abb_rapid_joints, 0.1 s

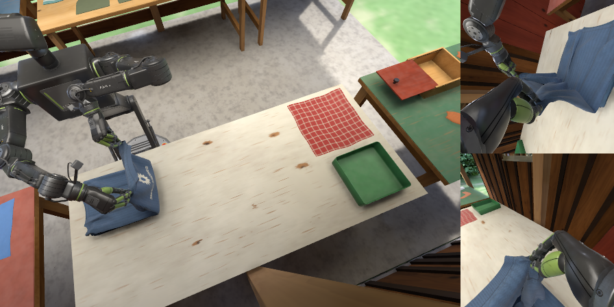R joints 89 0 -69 48 89 -57 31, 616 147 321, -23 53 -81, 91 41 0, 0, tips 15 37 125, 24 48 125, 6 49 125, -10 43 56, -22 42 51. L joints 117 39 -91 139 71 -99 63, 374 145 319, 20 45 -87, -91 42 0, 0, tips 14 -45 122, 16 -59 125, 1 -53 123, -10 -43 56, -22 -41 51. Torso joints 441. Base. Camera 979 456 1138, -42 12 -90, 35 93 -4
T_ROB_R: MoveAbsJ [89.1,0.3,-69.4,48.3,89.4,-56.9,31.5], vmax, fine, tool0;
T_ROB_R: g_MoveTo 0.0;
T_ROB_R: Set_thumb [15.1,37.2,124.5];
T_ROB_R: Set_index [23.5,48.4,125.0];
T_ROB_R: Set_middle [6.3,49.5,124.5];
T_ROB_R: Set_ring [-9.8,43.2,55.7];
T_ROB_R: Set_little [-21.8,41.9,51.0];
T_ROB_L: MoveAbsJ [116.6,39.0,-91.2,139.5,71.5,-98.8,62.8], vmax, fine, tool0;
T_ROB_L: g_MoveTo 0.0;
T_ROB_L: Set_thumb [14.3,-44.8,121.6];
T_ROB_L: Set_index [16.5,-58.7,125.4];
T_ROB_L: Set_middle [1.0,-53.1,123.3];
T_ROB_L: Set_ring [-10.0,-42.7,55.9];
T_ROB_L: Set_little [-21.8,-41.5,50.7];
Set_torso [440.8];
Set_base [0.0,0.0,0.0];

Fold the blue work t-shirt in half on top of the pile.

T_ROB_R: MoveAbsJ [87.3,4.3,-69.0,52.7,89.0,-57.0,31.6], vmax, fine, tool0;
T_ROB_R: Set_thumb [20.8,76.2,102.4];
T_ROB_R: Set_index [17.3,31.0,116.1];
T_ROB_R: Set_middle [4.1,32.9,113.5];
T_ROB_R: Set_ring [-9.9,42.8,55.7];
T_ROB_R: Set_little [-21.1,41.2,51.6];
T_ROB_L: MoveAbsJ [115.0,33.7,-92.1,138.3,70.1,-99.8,66.9], vmax, fine, tool0;
T_ROB_L: Set_thumb [20.1,-73.5,105.5];
T_ROB_L: Set_index [19.3,-37.7,116.4];
T_ROB_L: Set_middle [5.1,-40.2,115.9];
T_ROB_L: Set_ring [-10.1,-43.0,55.8];
T_ROB_L: Set_little [-21.4,-41.5,50.6];
Set_base [0.0,-0.1,0.0];
